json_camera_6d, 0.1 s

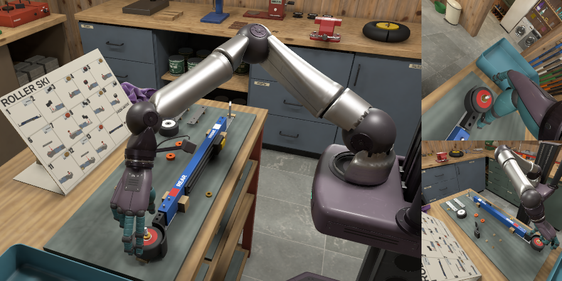R -145 191 774, -1 83 56, -16 55 -82, 96, tips 15 -12 123, 24 104 125, 6 105 125, -10 40 66, -21 39 59. Base. Camera 676, 1 -83 -55
{"arm": {"position": [-0.145, 0.191, 0.774], "rotation": [0.987, 0.095, -0.132, -0.163, 0.547, -0.821], "gripper": 0.096, "thumb": [0.015, -0.012, 0.123], "index": [0.024, 0.104, 0.125], "middle": [0.006, 0.105, 0.125], "ring": [-0.010, 0.040, 0.066], "little": [-0.021, 0.039, 0.059]}, "base": [0.000, 0.000, 0.000]}

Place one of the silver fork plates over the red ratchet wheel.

{"arm": {"position": [-0.144, 0.176, 0.766], "rotation": [0.987, 0.095, -0.132, -0.163, 0.547, -0.821], "gripper": 0.076, "thumb": [0.015, 0.003, 0.124], "index": [0.024, 0.091, 0.125], "middle": [0.006, 0.093, 0.125], "ring": [-0.010, 0.040, 0.066], "little": [-0.021, 0.039, 0.059]}, "base": [0.000, 0.000, 0.000]}
